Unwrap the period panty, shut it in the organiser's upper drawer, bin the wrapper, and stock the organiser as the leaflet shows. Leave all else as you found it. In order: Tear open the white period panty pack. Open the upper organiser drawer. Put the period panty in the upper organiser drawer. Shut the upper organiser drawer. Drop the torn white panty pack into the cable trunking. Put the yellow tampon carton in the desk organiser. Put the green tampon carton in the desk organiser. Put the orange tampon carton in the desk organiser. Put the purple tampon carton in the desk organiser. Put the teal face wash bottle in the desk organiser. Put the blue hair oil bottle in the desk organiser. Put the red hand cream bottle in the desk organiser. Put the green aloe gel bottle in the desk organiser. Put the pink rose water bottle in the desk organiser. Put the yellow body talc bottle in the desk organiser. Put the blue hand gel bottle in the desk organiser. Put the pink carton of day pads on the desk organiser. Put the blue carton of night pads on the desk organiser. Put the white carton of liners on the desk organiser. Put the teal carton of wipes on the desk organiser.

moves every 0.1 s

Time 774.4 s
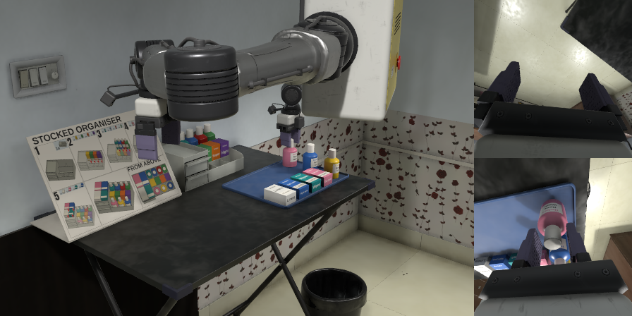C519 R542658743500600500567500575037e595550733 L457592529500600500532500595094e484541452

R500500500500500500496
hold
R500500500500500500496
R500500500500500500496
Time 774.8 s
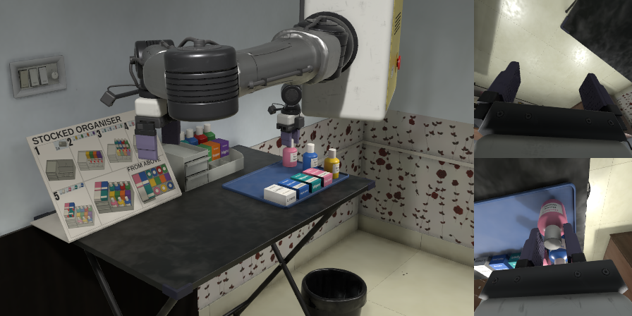C519 R542658743500600500567500575032e595550733 L457592529500600500532500595094e484541452

hold
R500500500500500500496
hold
R500500500500500500496
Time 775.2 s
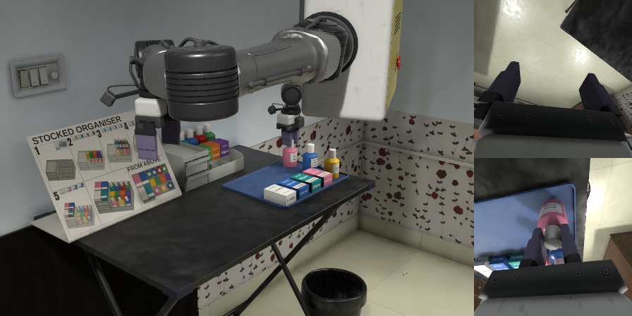C519 R542658743500600500567500575025e595550733 L457592529500600500532500595094e484541452

hold
R500500500500500500496
R500500500500500500505
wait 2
R497497499
R493493497
R484487494
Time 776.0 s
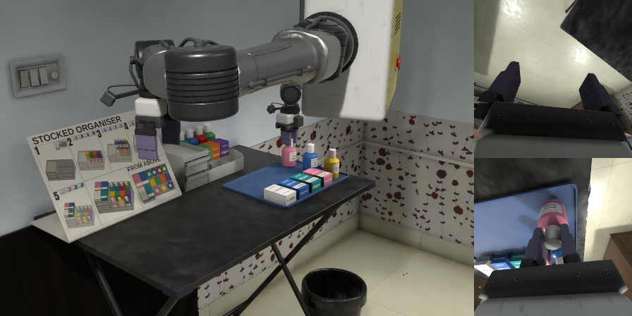C519 R541656742500600500567500575024e595550733 L457592529500600500532500595094e484541452

R475483490
R465480486
R458479484
R456479483e478506504
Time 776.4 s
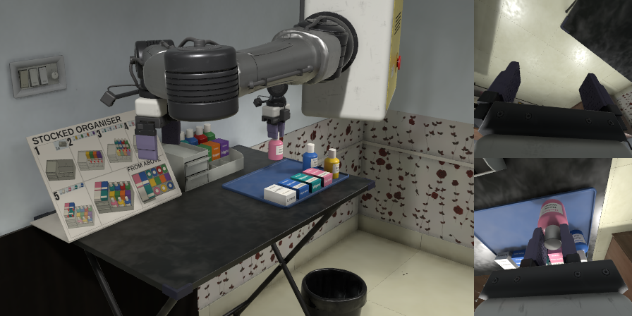C519 R526648737500600500567500575024e591552734 L457592529500600500532500595094e484541452

R456480483
R456481483
R456485482
R454490482
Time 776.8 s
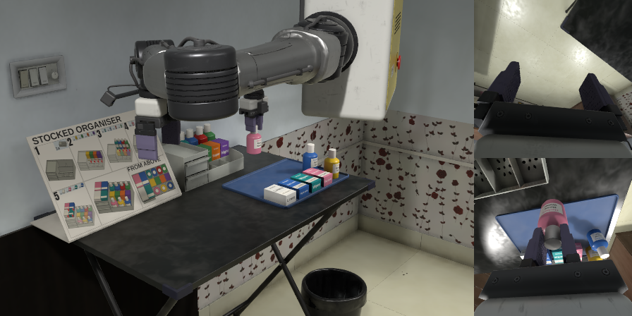C519 R507640729500600500567500575024e579556735 L457592529500600500532500595094e484541452

R453496482
R453502482
R454505482500499500500
R456506482e458511492
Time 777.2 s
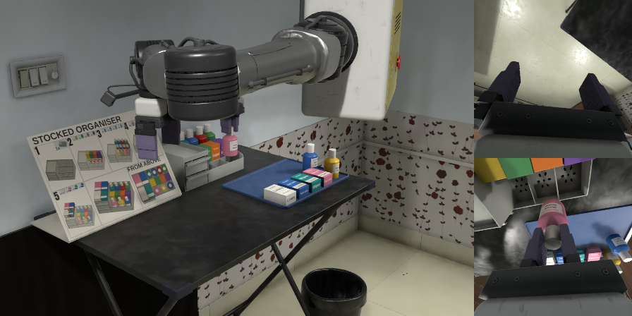C519 R489640723501600500566500575024e561563734 L457592529500600500532500595094e484541452

R460506484
R470504489500500501500
R482502493
R492501497
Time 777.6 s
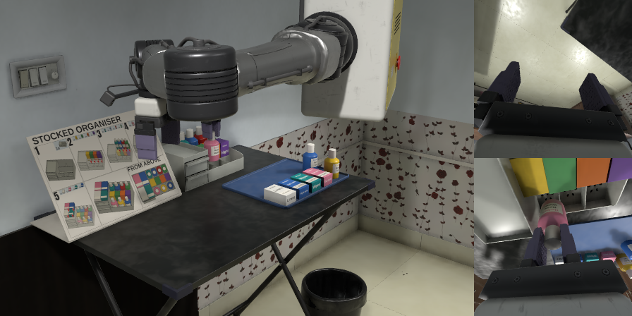C519 R473642716500600500566500575024e548566730 L457592529500600500532500595094e484541452

hold
hold
hold
R499503499
R497507499
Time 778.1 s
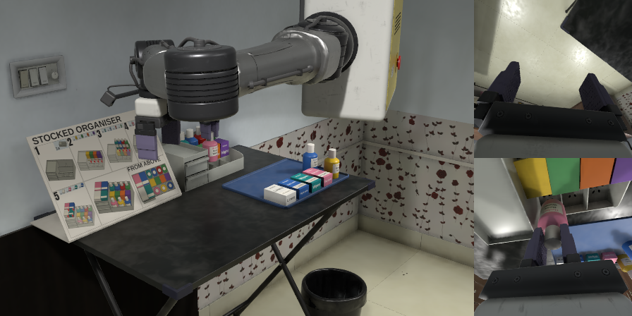C519 R472643716500600500566500575024e547566730 L457592529500600500532500595094e484541452

R496513499
R496518499
R497522499
R498523499
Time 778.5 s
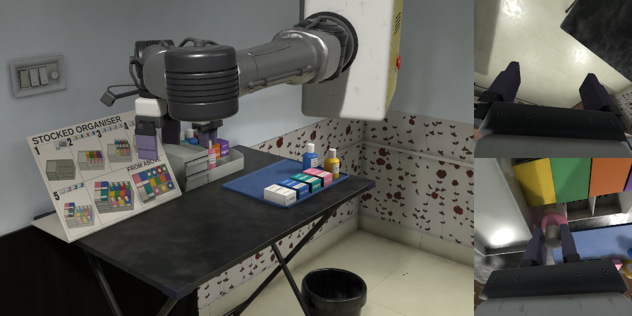C519 R471649716500600500566500575024e544570728 L457592529500600500532500595094e484541452

R500520500
R500514500
R500508500
R500504501500500499510
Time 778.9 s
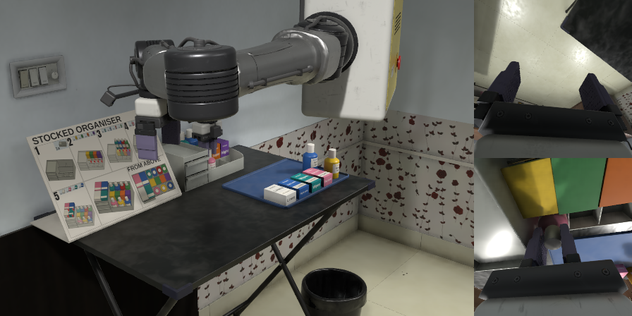C519 R470658715500600500566500575024e542574726 L457592529500600500532500595094e484541452

R500502501500500499507
hold
hold
hold
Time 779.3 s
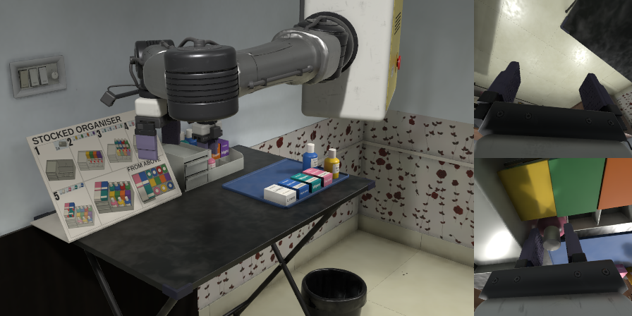C519 R470658716501600500566500575034e542574726 L457592529500600500532500595094e484541452

hold
hold
hold
hold
R500493500
